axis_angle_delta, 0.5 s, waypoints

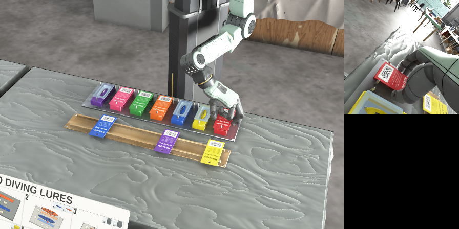R 265 -164 42, 3 2 -100, 81 59 3, 56, tips 19 18 149, 31 93 150, 8 93 150, -14 49 76. Base. Camera 1232 -1118 1113, -63 46 -62, 58 82 2

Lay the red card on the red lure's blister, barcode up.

position: 0.0 0.0 -0.1; rotation: -0.88 -0.44 0.21 0.1; gripper: 5.9; thumb: 0.0 -0.2 0.0; index: 0.0 0.2 0.0; middle: 0.0 0.2 0.0; ring: 0.0 0.0 0.0
base: 0.0 0.0 0.0
